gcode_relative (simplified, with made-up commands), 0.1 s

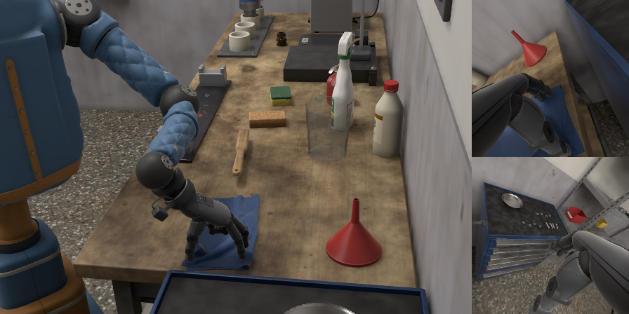R 431 -100 401, 0 0 -100, 100 0 0, 96, tips 17 -13 122, 29 106 123, 6 107 125, -18 107 121. L 568 269 26, -1 -1 -100, -47 -88 1, 89, tips 17 6 123, 28 -99 125, 6 -100 125, -13 -40 67. Camera 1445 -250 781, -74 49 -47, 57 82 -5

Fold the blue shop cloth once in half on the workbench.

T2 G91 G1 X-2.0 Y-0.5 Z0.9 A0.0 B0.0 C0.0 S88.3
T2 M100 (middle) 0.0 1.0 0.0
